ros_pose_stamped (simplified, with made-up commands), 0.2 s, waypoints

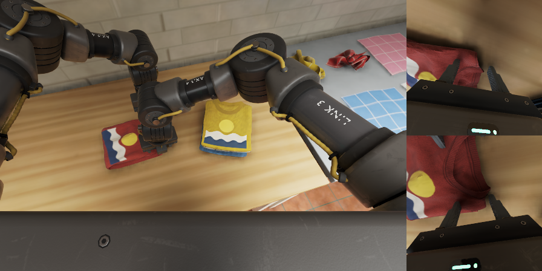R 424 158 23, 20 19 -96, 36 -93 -10, 65. L 544 200 23, -19 6 -98, 36 -92 -12, 64. Base. Head 0 60. Camera 117 0 643, 50 0 -87, 0 -100 0
right_pose: {position: {x: 0.4244, y: 0.1580, z: 0.0232}, orientation: {x: -0.974, y: -0.178, z: -0.116, w: 0.074}}
right_gripper: {position: 0.0646}
left_pose: {position: {x: 0.5437, y: 0.1997, z: 0.0230}, orientation: {x: -0.977, y: -0.189, z: 0.086, w: 0.047}}
left_gripper: {position: 0.0641}
base: {forward: 0.0000, left: 0.0000, turn_left: 0.000}
head: {pan: 0.000, tilt: 1.052}

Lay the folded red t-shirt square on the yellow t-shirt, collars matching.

right_pose: {position: {x: 0.4243, y: 0.1582, z: 0.0224}, orientation: {x: -0.974, y: -0.178, z: -0.116, w: 0.074}}
left_pose: {position: {x: 0.5440, y: 0.1996, z: 0.0214}, orientation: {x: -0.977, y: -0.189, z: 0.086, w: 0.047}}
head: {pan: -0.003, tilt: 1.051}
